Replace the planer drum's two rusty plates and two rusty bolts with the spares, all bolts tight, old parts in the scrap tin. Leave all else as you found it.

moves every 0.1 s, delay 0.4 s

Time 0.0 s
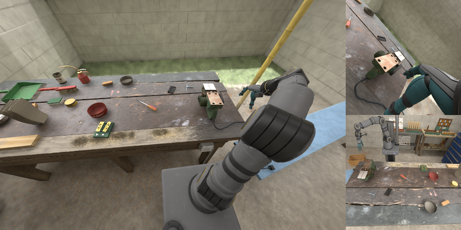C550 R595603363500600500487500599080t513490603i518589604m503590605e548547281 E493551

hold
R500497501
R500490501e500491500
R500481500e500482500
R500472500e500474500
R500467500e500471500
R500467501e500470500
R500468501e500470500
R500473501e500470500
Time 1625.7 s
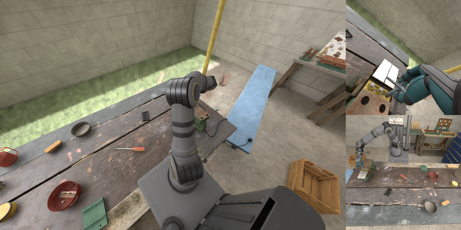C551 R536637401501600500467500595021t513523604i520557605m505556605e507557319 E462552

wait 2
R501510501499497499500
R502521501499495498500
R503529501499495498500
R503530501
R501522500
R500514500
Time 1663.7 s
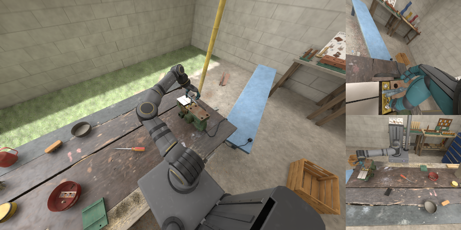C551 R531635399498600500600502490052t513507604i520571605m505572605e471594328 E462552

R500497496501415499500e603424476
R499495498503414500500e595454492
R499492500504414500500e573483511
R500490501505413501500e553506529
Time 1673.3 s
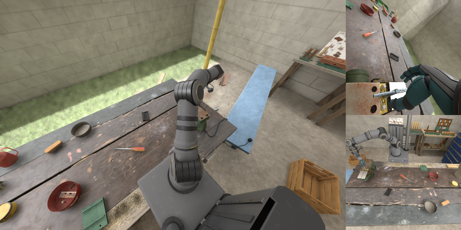C551 R531632396500600500402500522052t513507604i520571605m505572605e514568331 E462552

hold
hold
R499500501500525500500
R498499501500550500500
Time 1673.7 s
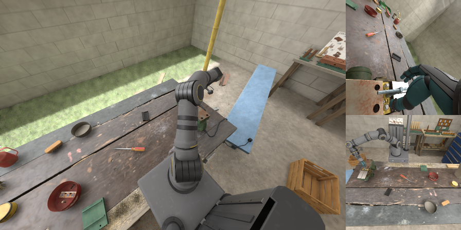C551 R531636396500600500402500520052t513507604i520571605m505572605e515569332 E462552

R497499501500571500500e470461459
R497499500500580500500
R498500501500584500500
R500500501500585500500e461476456
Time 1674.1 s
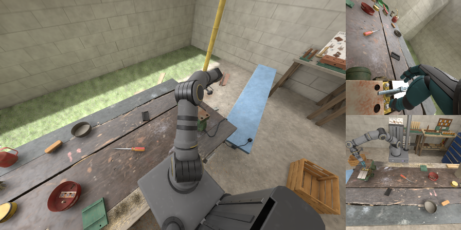C551 R531636397500600500404500529052t513507604i520571605m505572605e514569331 E462552

R500501501500585500500
R501501501501584499500e425518485
R501499503502583498500
R500495505503582497500
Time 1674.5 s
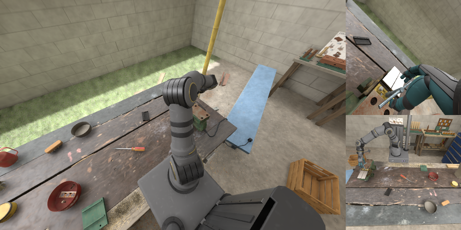C551 R530636397500600499456501590052t513507604i520571605m505572605e505557319 E462552

R499491506503582496500
R499492506502583496500
R500496504501585496500
R502500501500587497500e510571547
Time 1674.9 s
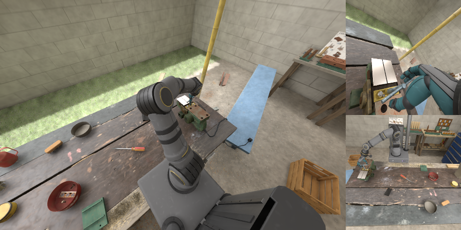C551 R531638397498600496541504591052t513507604i520571605m505572605e487558313 E462552

R502502499499587497500
R503502498498586497500
R503501497498567498500
R503500497498541498500
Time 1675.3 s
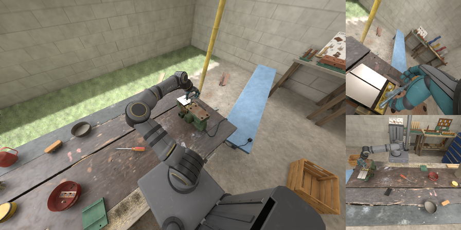C551 R531635399497600500596503529052t513507604i520571605m505572605e467585320 E462552

R501499498499500499500e499503500
R499498499499463500500e467495477
R497495500499436501500
R497492499499422500500e450472451
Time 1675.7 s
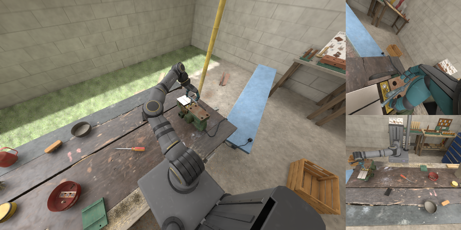C551 R532636398500600501587501450052t513507604i520571605m505572605e478598335 E462552

R497490498500416499500e463456448
R498489498500414498500
R499489497501414498500
R499491496501414498500
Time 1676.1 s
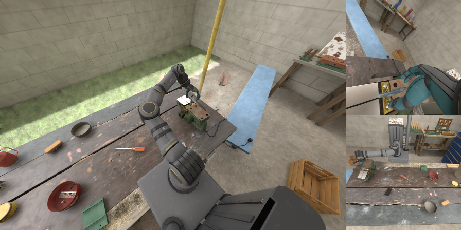C551 R532635399498600501598502480052t513507604i520571605m505572605e474597332 E462552

R500495496500415499500
R500497496501415499500e601423477
R499495498502414499500e593454493
R499492499504413500500e572483511
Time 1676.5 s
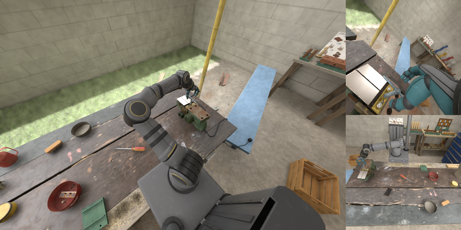C551 R531632399498600499577502564052t513507604i520571605m505572605e467581318 E462552

R500491500504413501500e554505529
R501493500504413502500e543522543
R502496500502413503500e539534551
R503499499501415503500e538543552
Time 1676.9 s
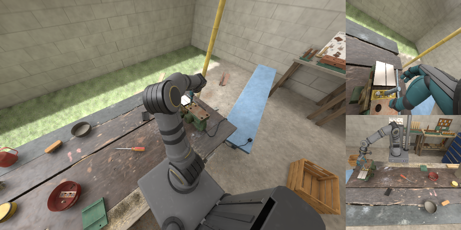C551 R530632397500600496500504600052t513507604i520571605m505572605e493555311 E462552

R503504498500434503500
R503509497499458502500
R501514497
R500517498499494501500
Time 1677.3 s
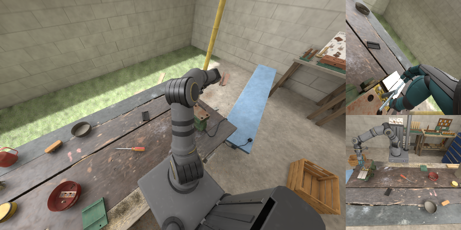C551 R530630397502600500422502562052t513507604i520571605m505572605e507558321 E462552

R499515500500518501500
R498510501500544500500
R498504501500566500500e472465463
R498501501500578500500e466462454
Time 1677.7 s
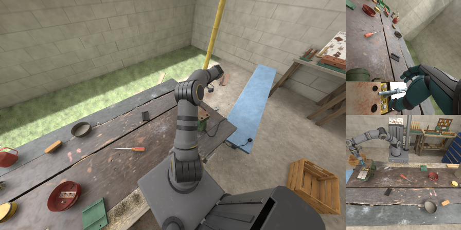C551 R531633396501600500402501520052t513507604i520571605m505572605e514568331 E462552

R498500500500583500500
R499500501500585500500
R500501500500585500500e452488465
R501501501501584500500
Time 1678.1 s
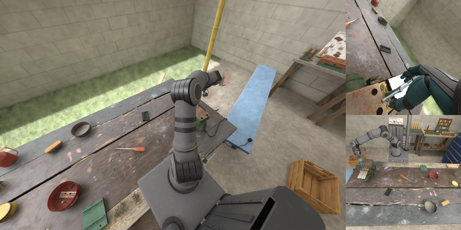C551 R531636397501600500419501559052t513507604i520571605m505572605e511563327 E462552

R501499503502583499500
R500495505503582498500
R500492506503582496500
R499492506502584496500
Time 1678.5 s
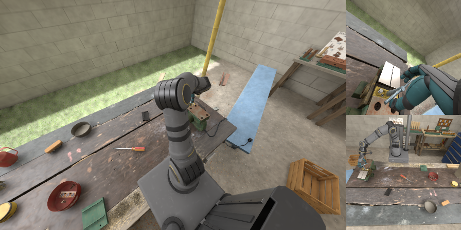C551 R530637397499600497494503600052t513507604i520571605m505572605e500555314 E462552

R500495504501585496500e471595538
R501499502500587497500e504575546
R502502500499587497500
R503502498498587497500
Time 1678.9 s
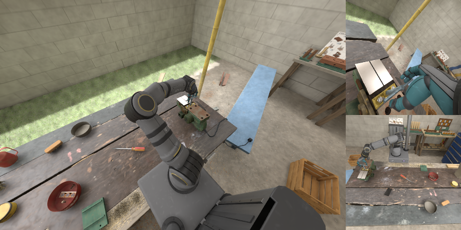C551 R531637398497600498571503570052t513507604i520571605m505572605e474570315 E462552

R504502497498572497500
R503500496498547498500
R502500497498524499500
hold
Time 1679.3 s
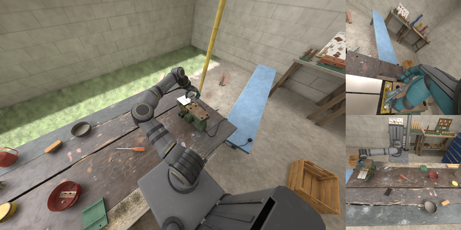C551 R531636399498600501599503489052t513507604i520571605m505572605e469594327 E462552

hold
hold
hold
R500499500500496500500
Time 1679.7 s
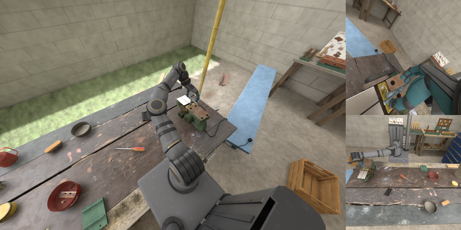C551 R532636398500600500581500442052t513507604i520571605m505572605e482598337 E462552

R499499501500475500500e475501486
R498497501500451500500
R497494501500431500500
R497490499500420500500e450469448
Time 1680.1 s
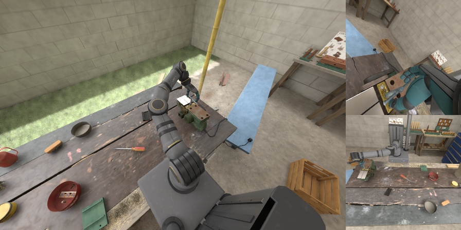C551 R532636398500600500581500441052t513507604i520571605m505572605e483598338 E462552

R498489498500416499500e467451448
R498488497501414498500e490431450
R499489497501414498500e522411454
R500492496501415498500
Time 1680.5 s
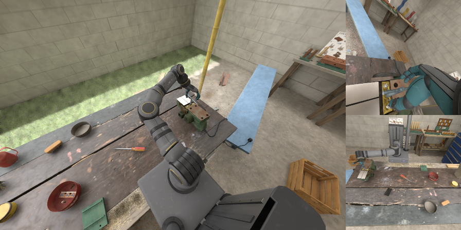C551 R531635399498600500599502484052t513507604i520571605m505572605e474597332 E462552

R501496495501415499500
R500497496501415499500e602427480
R499494498503414500500e591458496
R499491500504414500500e568488515
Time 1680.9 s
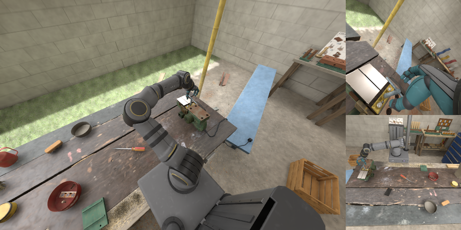C551 R531632398498600499574502567052t513507604i520571605m505572605e468579317 E462552

R500491501504413501500e551509533
R501493500503413502500e541525545
R503497499502413502500e539537552
R504500498500417503500
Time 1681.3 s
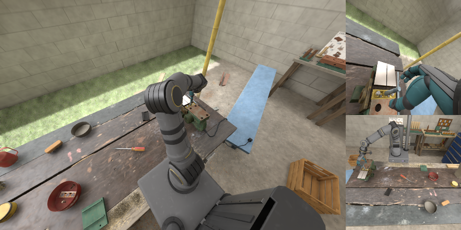C551 R530633397500600496496504600052t513507604i520571605m505572605e494555311 E462552

R503505497499438503500
R502510497
R501515497499484502500
R501517498500498501500
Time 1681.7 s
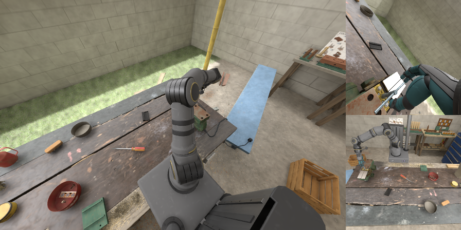C551 R530630397502600500419502559052t513507604i520571605m505572605e507559322 E462552

R499514500500523500500
R498508501500549500500
R497503501500570500500e470463462
R498500501500580500500
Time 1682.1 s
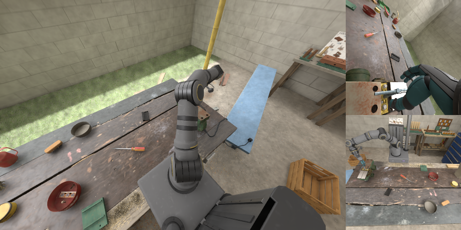C551 R531633396500600500402500520052t513507604i520571605m505572605e514568331 E462552

R499500501500584500500
R500500501500585500500e461476456
R500501500500585500500
R500501501501584499500e425518485
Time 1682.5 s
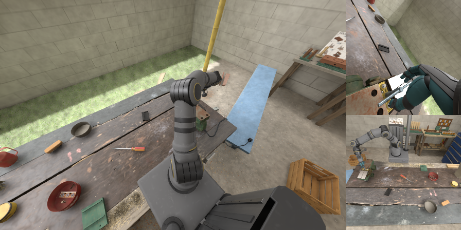C551 R530636397500600500422501562052t513507604i520571605m505572605e510563326 E462552

R501499503502583498500
R500495506503582497500
R500492506503582496500
R499492506503584496500
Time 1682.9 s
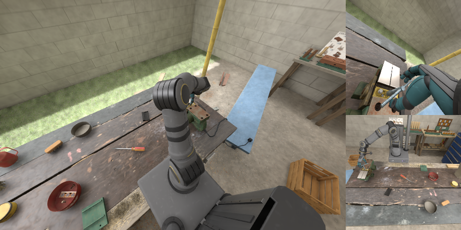C551 R530637397499600497498503600052t513507604i520571605m505572605e499555314 E462552

R500496503501585496500e479590539
R502499501500587497500e510571546
R503501500499587497500
R503502498499586498500
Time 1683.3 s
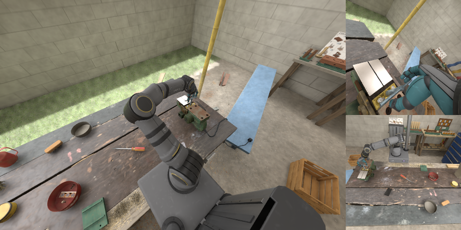C551 R531637398497600498574503567052t513507604i520571605m505572605e472572316 E462552

R503501497498567497500
R503500497498541498500
R501499498498500499500
R499498500499463500500e468496478
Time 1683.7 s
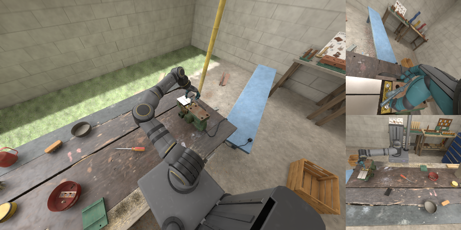C551 R531636399498600501599502485052t513507604i520571605m505572605e469595328 E462552

R497495500499436501500
R497491499500422500500e449475451
R497489498500416499500
R498488497500414498500
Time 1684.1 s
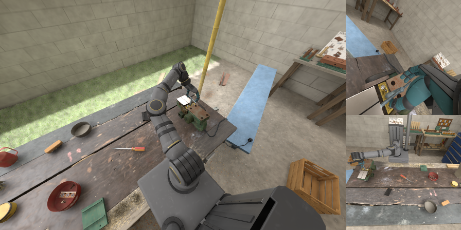C551 R532636398500600500586500448052t513507604i520571605m505572605e481599337 E462552

R499489497501414498500
R500491496501415498500
R500495496501415499500e585402467
R500497496501415499500e600423478
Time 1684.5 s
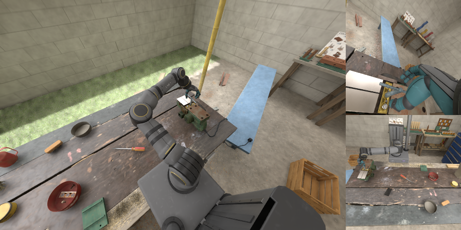C551 R531634399497600500597502523052t513507604i520571605m505572605e468592325 E462552

R499495498502414499500e593453493
R499492499504414500500e574482511
R500491500504413501500e555505529
R501493500504413502500e543522543
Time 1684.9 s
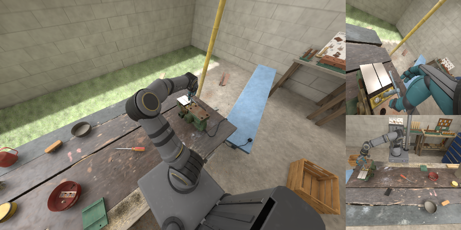C551 R531632397498600497543503590052t513507604i520571605m505572605e477565313 E462552

R502496500502413502500
R503499499501415503500
R504504497500434503500
R503509497499458502500
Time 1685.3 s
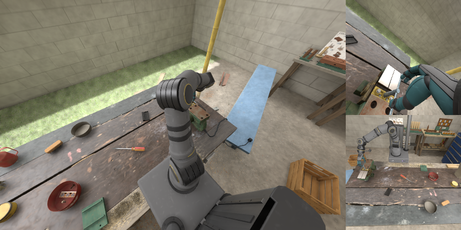C551 R530631397502600498457503590052t513507604i520571605m505572605e501554314 E462552

R502514497
R501517499
R500515500
R500510500
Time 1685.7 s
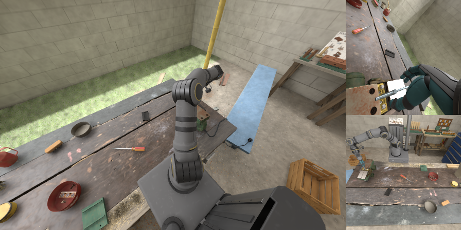C551 R531631397501600500405501530052t513507604i520571605m505572605e512564328 E462552

hold
hold
hold
hold
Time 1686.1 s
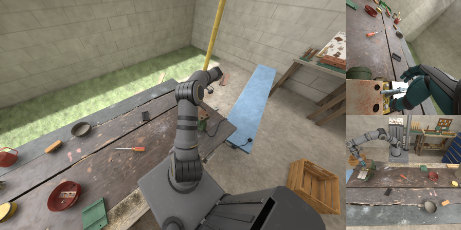C551 R531635396500600500402500519052t513507604i520571605m505572605e515569332 E462552

R499499501500525500500
R498499501500550500500e478472474
R497499501500571500500
R497499501501581500500
R499500501501584500500
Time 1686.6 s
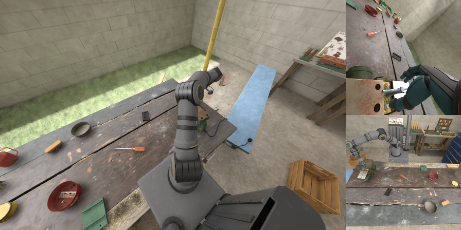C551 R531636396500600500402501519052t513507604i520571605m505572605e515569332 E462552

R499500501501585500500e461476456
R500501500500585500500
R500501501500584500500e424518485
R501499503502583499500
